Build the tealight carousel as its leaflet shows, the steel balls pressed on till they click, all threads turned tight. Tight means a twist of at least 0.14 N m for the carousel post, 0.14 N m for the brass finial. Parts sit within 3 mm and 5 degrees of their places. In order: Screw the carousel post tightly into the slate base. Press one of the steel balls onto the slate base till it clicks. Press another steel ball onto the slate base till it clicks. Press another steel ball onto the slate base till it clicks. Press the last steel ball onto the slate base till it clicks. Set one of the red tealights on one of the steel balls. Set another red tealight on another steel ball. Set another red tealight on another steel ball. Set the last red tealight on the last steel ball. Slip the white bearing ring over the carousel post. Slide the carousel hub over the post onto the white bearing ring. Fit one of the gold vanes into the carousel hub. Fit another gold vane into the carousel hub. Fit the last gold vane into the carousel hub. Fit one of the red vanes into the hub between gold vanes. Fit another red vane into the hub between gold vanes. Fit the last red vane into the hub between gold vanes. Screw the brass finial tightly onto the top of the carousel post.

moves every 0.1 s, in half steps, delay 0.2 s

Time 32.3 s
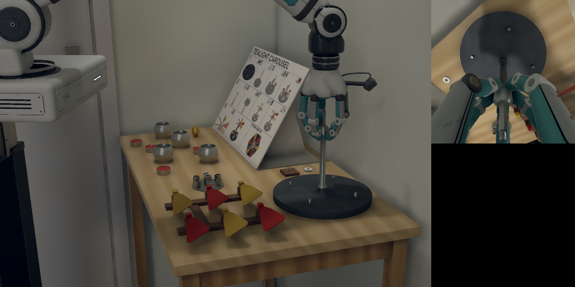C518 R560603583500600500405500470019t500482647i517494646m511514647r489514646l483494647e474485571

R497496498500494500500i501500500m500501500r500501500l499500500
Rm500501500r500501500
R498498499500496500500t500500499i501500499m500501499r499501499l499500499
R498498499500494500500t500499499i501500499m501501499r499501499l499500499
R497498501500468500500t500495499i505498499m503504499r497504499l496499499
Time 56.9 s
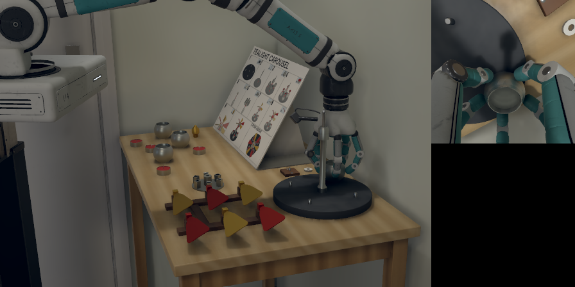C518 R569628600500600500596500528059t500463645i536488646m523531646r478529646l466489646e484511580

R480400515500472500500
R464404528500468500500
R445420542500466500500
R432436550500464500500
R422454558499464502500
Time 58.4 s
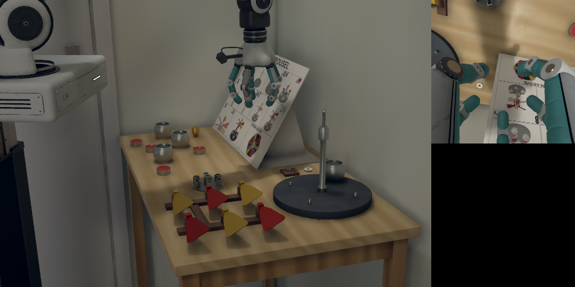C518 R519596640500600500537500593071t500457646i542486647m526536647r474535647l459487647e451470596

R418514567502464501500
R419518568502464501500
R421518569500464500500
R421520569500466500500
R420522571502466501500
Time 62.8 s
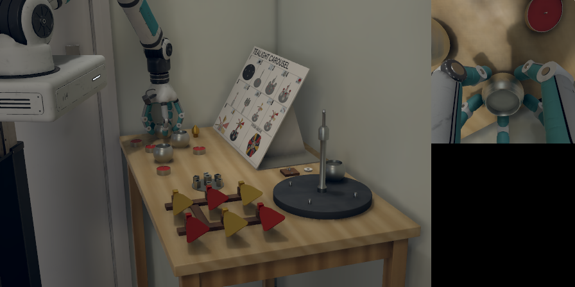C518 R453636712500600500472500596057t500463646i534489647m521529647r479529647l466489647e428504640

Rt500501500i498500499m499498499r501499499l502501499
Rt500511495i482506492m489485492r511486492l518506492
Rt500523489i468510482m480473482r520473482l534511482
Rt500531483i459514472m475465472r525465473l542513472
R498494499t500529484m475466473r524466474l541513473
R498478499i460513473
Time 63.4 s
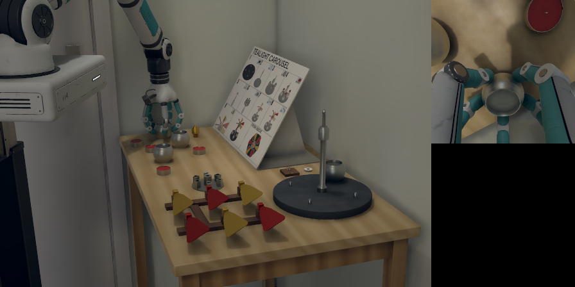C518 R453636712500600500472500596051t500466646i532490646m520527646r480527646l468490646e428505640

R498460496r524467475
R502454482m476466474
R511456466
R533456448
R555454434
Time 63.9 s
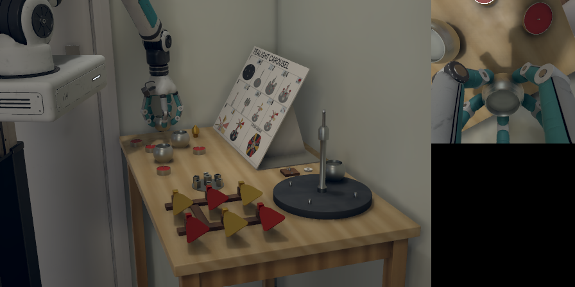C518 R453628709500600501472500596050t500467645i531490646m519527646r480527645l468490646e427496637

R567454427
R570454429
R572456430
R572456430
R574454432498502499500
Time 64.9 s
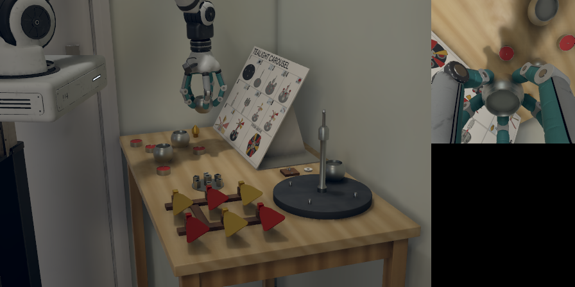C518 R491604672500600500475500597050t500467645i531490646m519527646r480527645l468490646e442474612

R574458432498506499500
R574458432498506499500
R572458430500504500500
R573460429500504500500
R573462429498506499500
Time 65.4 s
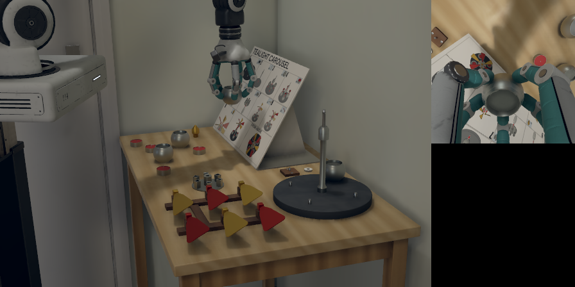C518 R512594654500600500479500598050t500467645i531490646m519527646r480527645l468490646e448470601

R573462429498506499500
R573464429
R574466427500504500500
R574470427500506500500
R574472424498506499500
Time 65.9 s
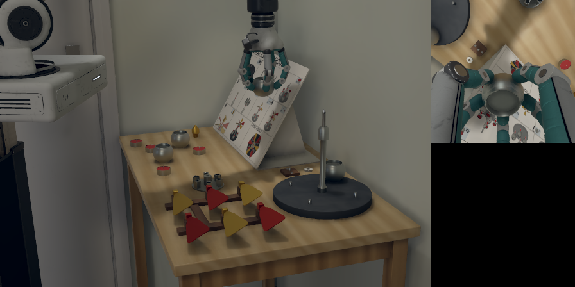C518 R530585637500600500483500599050t500467645i531490646m519527646r480527645l468490646e453470593

R574474424498504499500
R572476423500504500500
R573482422500506500500
R571486420499506497500
R570492419499504497500
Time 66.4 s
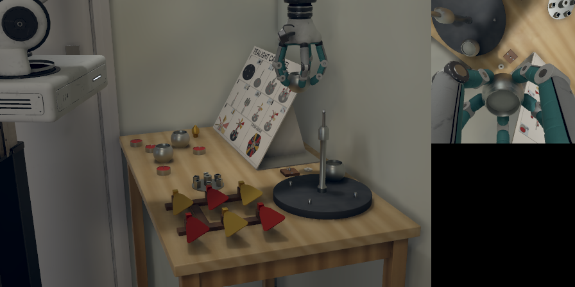C518 R553578614499600500489500599050t500467645i531490646m519527646r480527645l468490646e464476583

R568500418500504500500
R565514416500506500500
R560526415
R551542419499504497500
R540558423499506497500
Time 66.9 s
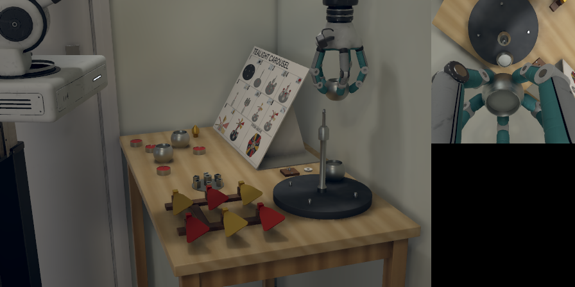C518 R572581592499600500493500600050t500467645i531490646m519527646r480527645l468490646e476489574

R527576436498506499500
R513590449500504500500
R502598462501504498500
R492600473499506497500
R486600481
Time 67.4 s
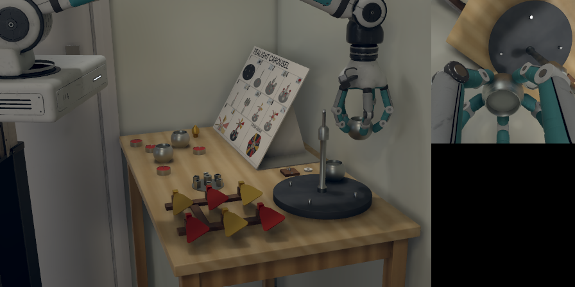C518 R579603576499600500497500600050t500467645i531490646m519527646r480527645l468490646e484504568

R488594489
R492572494
R495546497
R497520498
hold
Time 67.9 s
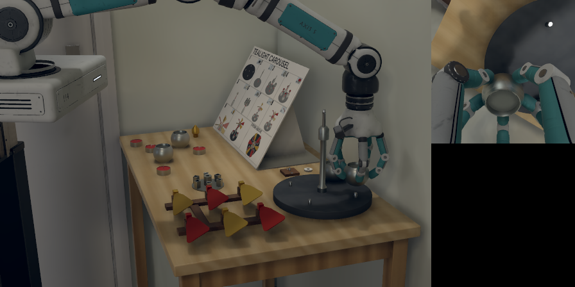C518 R577625574500600500499500600050t500467645i531490646m519527646r480527645l468490646e487515567

hold
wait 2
R497496501
hold
hold
R497496498
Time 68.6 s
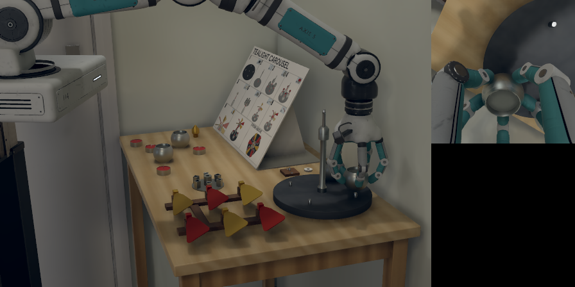C518 R577626574500600500499500600050t500467645i531490646m519527646r480527645l468490646e487515567

hold
hold
R498508499
R500518500
R498520499
R496516499
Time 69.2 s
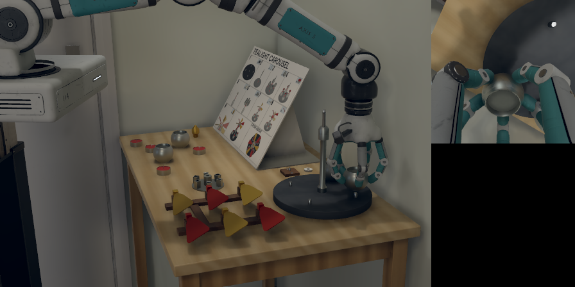C518 R577627574500600500499500600050t500467645i531490646m519527646r480527645l468490646e487516567

R498514499
R498514499
R497514498
R496518499
R496520499
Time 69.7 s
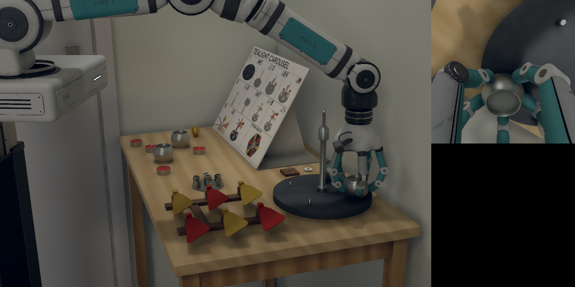C518 R577631574500600500499500600050t500467645i531490646m519527646r480527645l468490646e487520567

R494518498
R494506498
R496494499
R496492499
hold
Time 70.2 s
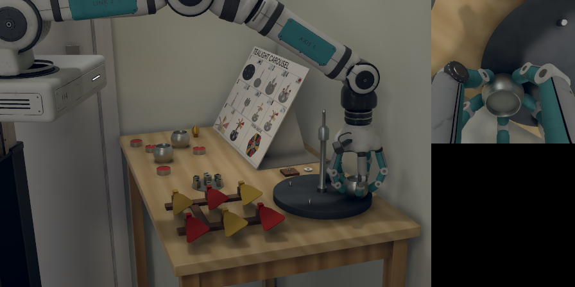C518 R577632574501600500499500600050t500467645i531490646m519527646r480527645l468490646e487520567

hold
R497492498500502500500t500515494i478507490m486481490r514481490l523507490
R497492498500504500500t500501500i499500500m500499500r501500500l501500500
R497492498500504500500t500499500i501500500m500501500r499500500l500499500
R497494498500504500500
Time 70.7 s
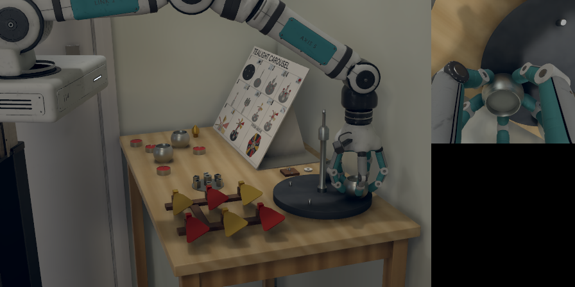C518 R577631574500600500499500600050t500467645i531490646m519527646r480527646l468490646e487519567

R497496498500504500500t500500499i500500499m500500499r500500499l500500499
R497494498t500500499
R497478498500502500500t500496500i504499500m503504500r498503500l496499500
R497456501t500491501i508498500m506508500r495507500l492497500
R497428501500504500500t500492501m505507500
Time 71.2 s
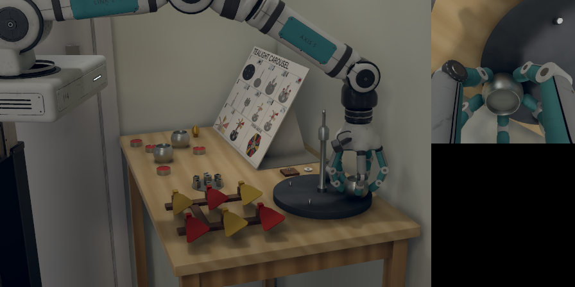C518 R577630574500600500503500600055t500464645i533489646m521529646r479529646l465489646e487518567

R496406499500506500500t500496501i505498500m503504500r497504500l495498500
R496392499500510500500l499500500
R493388500502512501500
R491388503502512501500t500499500
R484390509500512500500
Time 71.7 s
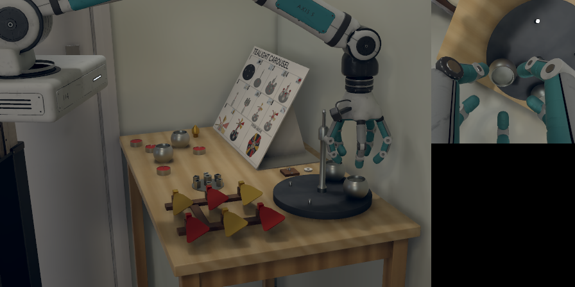C518 R577611574501600500508500600071t500457646i541487646m526536646r474535646l458486646e484505567

R470402523500512500500
R452418538499510502500
R438448555499510502500
R426476568502512501500
R422500575502512501500
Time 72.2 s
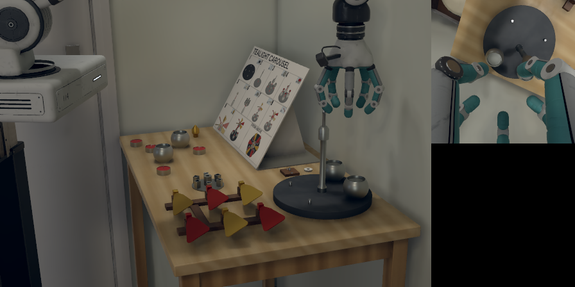C518 R569582581501600500519500598072t500456646i541487646m526536646r474535646l458487646e472482570

R422512575500512500500
R424522576500512500500
R424524576502512501500
R424526576502512501500
R425526575502512501500
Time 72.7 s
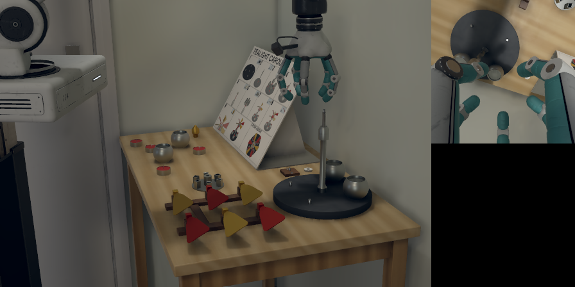C518 R551584600501600500530500596072t500456646i541487646m526536646r474535646l458487646e463473577

R426528576500510500500
R426528576500510500500
R425528577502512501500
R425528577502512501500
R426528576502512501500
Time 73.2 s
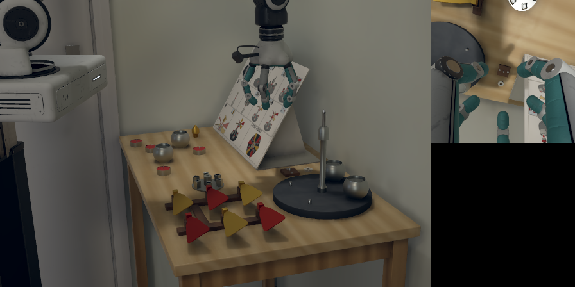C518 R531592621501600499540500592072t500456646i541487646m526536646r474535646l458487646e456469586

R426528576502512501500
R426528576500512500500
R425528577500512500500
R427526578502512501500
R428526577502510501500
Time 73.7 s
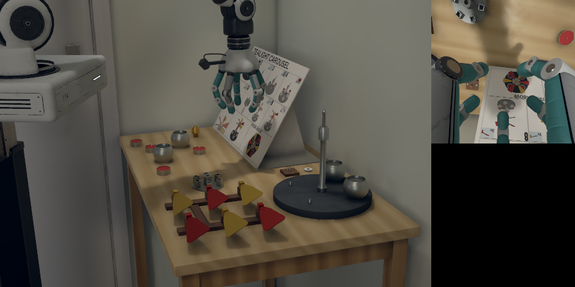C518 R509601644500600499551500586072t500456646i541487646m526536646r474535646l458487646e448470600

R426528576502510501500
R426528576502512501500
R426528576500512500500
R426528576501512498500
R426532576503512499500
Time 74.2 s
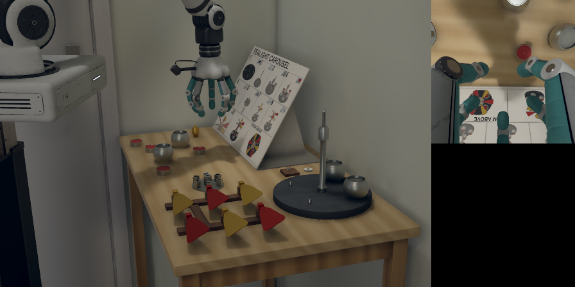C518 R490610666500600499560501580072t500456646i541487646m526536646r474535646l458487646e442475613

R429534572502512501500
R434536564502510501500
R444536554502508501500
R464536531
R485532511
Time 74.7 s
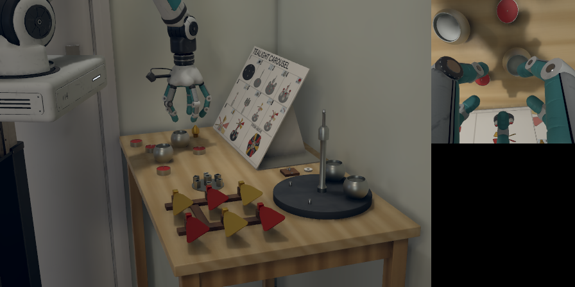C518 R471619685500600500568500573072t500456646i541487646m526536646r474535646l458487646e436483625

R497518501
hold
R499498497
R499498497
hold
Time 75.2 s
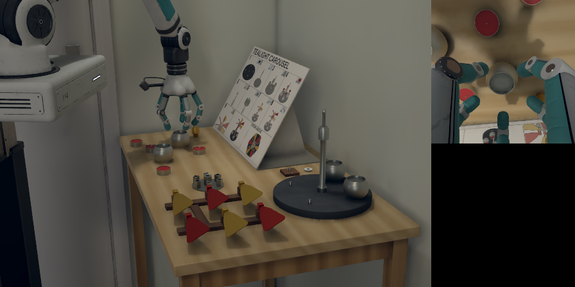C518 R468625688500600500569500572072t500456646i541487646m526536646r474535646l458487646e436487628

hold
hold
R501498498
hold
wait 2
R498514496
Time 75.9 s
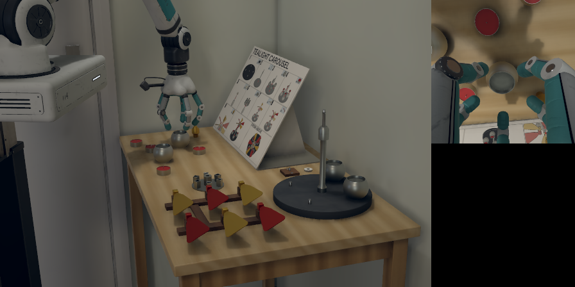C518 R468625688500600500569500572072t500456646i541487646m526536646r474535646l458487646e436487627

R496530495
R496538495
R498540496
R499534497
R498524499
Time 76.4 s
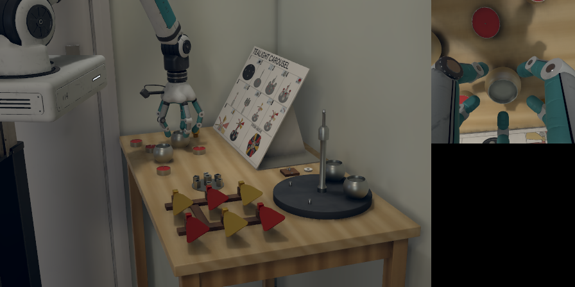C518 R468632688500600500569500572072t500456646i541487646m526536646r474535646l458487646e437490629

R498510499
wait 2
Rt500501500i499500500m500499500r500499500l501500500
Rt500505500i496501500m498497500r502497500l504501500
hold
Rt500505500m498497500r503497500l504501500
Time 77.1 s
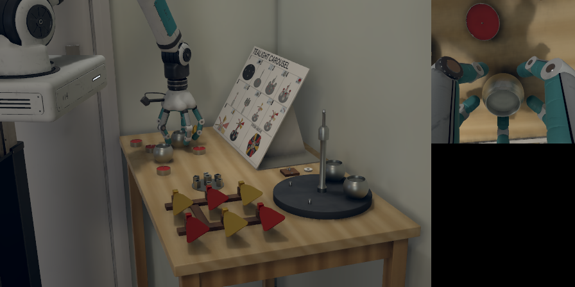C518 R468636688500600500569500572071t500456646i541487646m526535646r474535646l459487646e438494631

Rt500505500i496501500m498497500r502497500l504501500
Rt500505500m498497500r502497500l504501500
Rt500505500i496501500m498497500r502497500l504501500
Rt500505500i497502500m498497500r502497500l504501500
Rt500505500i497502500m498497500r502497500l504501500
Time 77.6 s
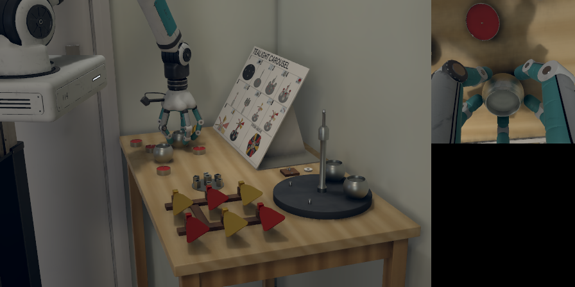C518 R468636688500600500569500572059t500464646i536488646m523531646r477531646l464488646e438494631

Rt500499500i497501500m498497500r500501500l500500501
Rt500501499i501500500m500500501r500500501l501500500
Rt500513495i485505494m490487494r510486494l517506493
Rt500526488i470510484m481474484r520473484l532511482
Rt500532482i460513474m475465473r525465473l541513472
R499496497i462512475r524466474l540512473
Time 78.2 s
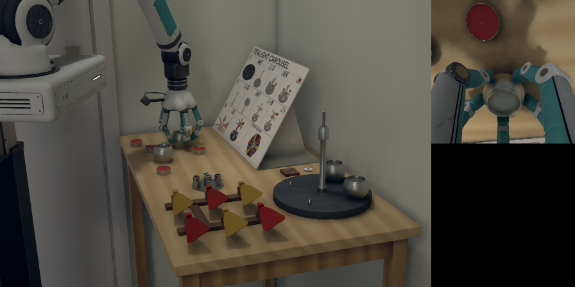C518 R468636688500600500569500572053t500468646i532490646m521529646r479529646l468490646e438494631

R501480496
R504464491l539511474
R519456472
R536460447498498499500
R551466429
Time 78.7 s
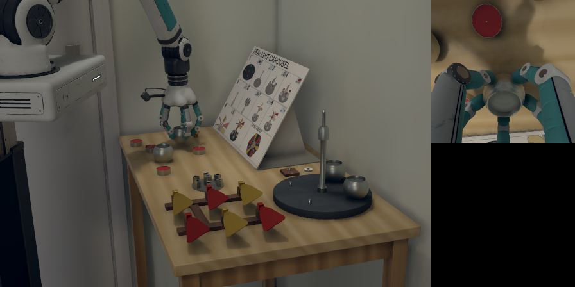C518 R470630685500600500569500572051t500469646i531490645m521528646r480528646l469490646e438489628

R556474417500496500500
R560482415500496500500
R560486415500496500500
R560490415500496500500
R560492415498496499500
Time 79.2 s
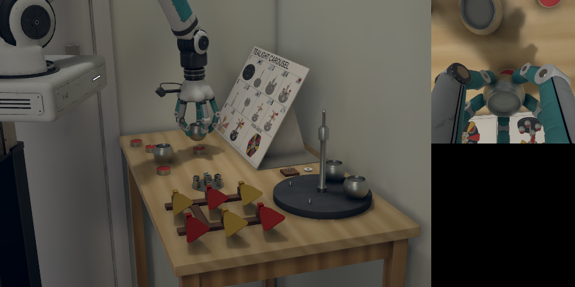C518 R484625667500600500567500574051t500469646i531490645m521528646r480528646l469490646e444482618

R560494415498496499500
R562494416
R560496415500496500500
R562498416
R562498416498496499500
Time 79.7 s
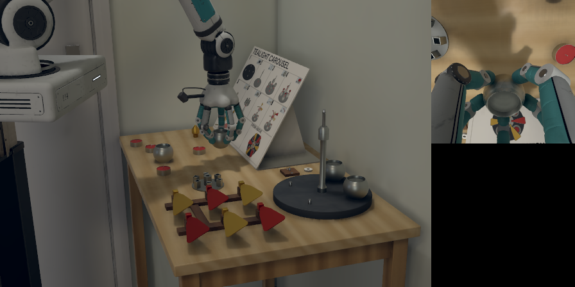C518 R503623642500600500564500577051t500469646i531490645m521528646r480528646l469490646e455478604

R563498415498496499500
R562496416499496497500
R562496416499496497500
R562496416498496499500
R564496418500496500500
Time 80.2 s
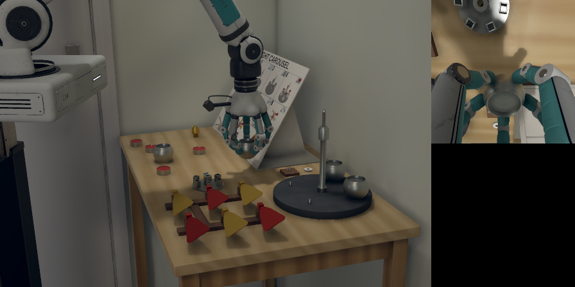C518 R519623621500600500561500579051t500469646i531490645m521528646r480528646l469490646e462479594

R564496418
R563496419498498499500
R556496429498498499500
R545500441
R528510463t500529483i462512475m475466473r523466475
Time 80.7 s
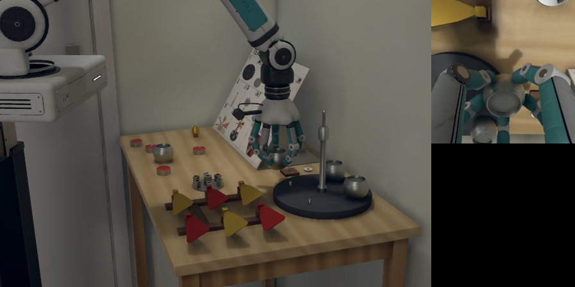C518 R536623599500600500559500581051t500469646i531490645m521528646r480528646l469490646e470483582

R512516482
R502512494
hold
hold
hold
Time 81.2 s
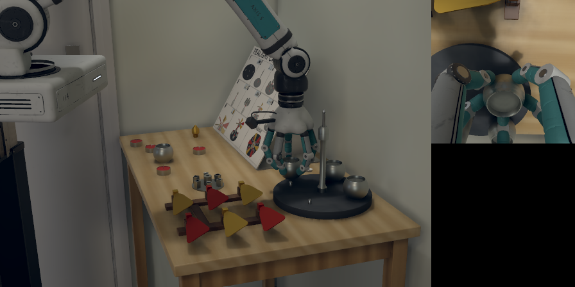C518 R542626593500600500559500581051t500469646i531490645m520528646r480528646l469490646e474488577

hold
R498498499
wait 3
R497508498
R495518497
R497520498
R498514499
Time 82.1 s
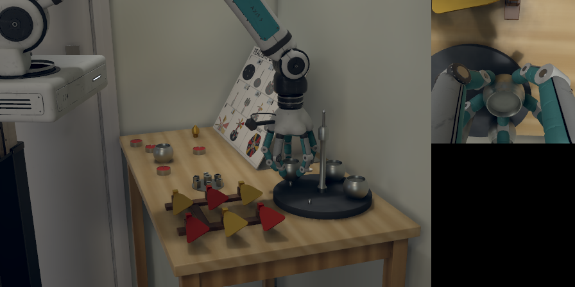C518 R541628592500600500559500581051t500469646i531490645m520528646r480528646l469490646e475489578

R497514498
R498514499
R498514499
R497520498
R497522498t500530483m476467475r524467475l539512474
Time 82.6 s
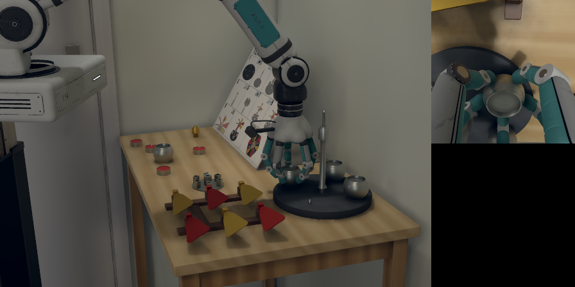C518 R542631592500600500559500581051t500469646i531491645m520528645r480528646l469490646e476491578

R497518498
R496506499
R496496499
R497494498
R497494498
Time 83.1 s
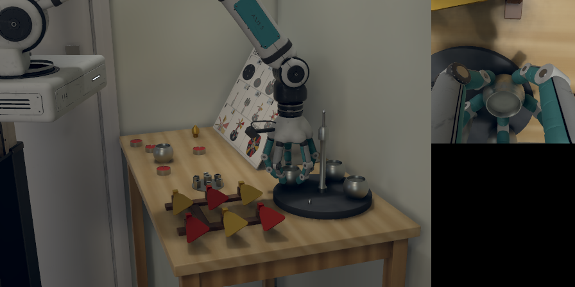C518 R542631592500600500559500581051t500469646i531491645m520528645r480528646l469490646e477492578

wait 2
Rt500516493i479506490m487481490r514481490l522507490
R496494499500502500500t500499500i499500500m500499500r500499500l501500500
Ri501500500m500501500r500500501l499500500
R497496498500504500500r500500499
Rt500500499m500500499r500500499l501500499
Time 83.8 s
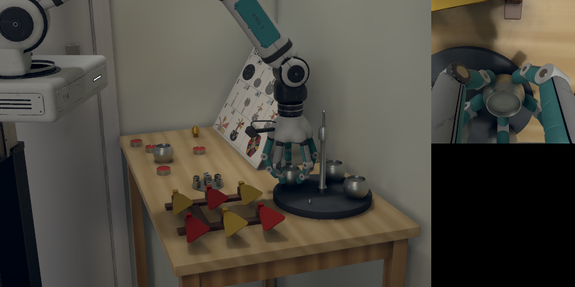C518 R542631592500600500559500580054t500467646i532490646m521529646r479530646l467490646e476491578

R498494499500504500500t500499500i501500500l501499500
R498478499t500495500i504498500m502503500r498502500l497498500
R496458499t500490501i509497501m506507501r495506500l492496500
R487450505m505506501l492497500
R474450516m503503500r497503500
